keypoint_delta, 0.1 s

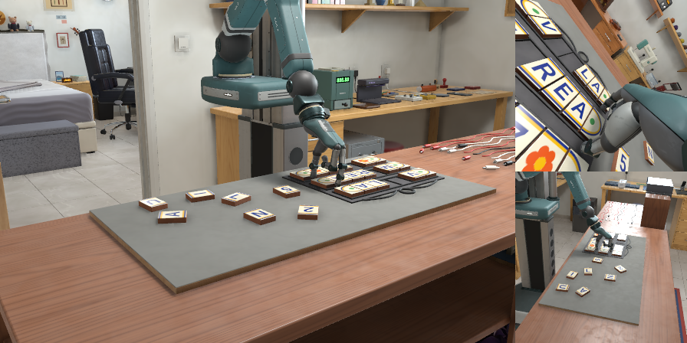R 161 346 1190, -13 99 -9, 58 0 -82, 47, tips 15 4 125, 15 90 125, 7 43 74. Base. Camera 384, 0 27 96, 100 1 0

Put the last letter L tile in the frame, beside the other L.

R483486490513502511508499497t500500500i500500500m500500500 B500500500
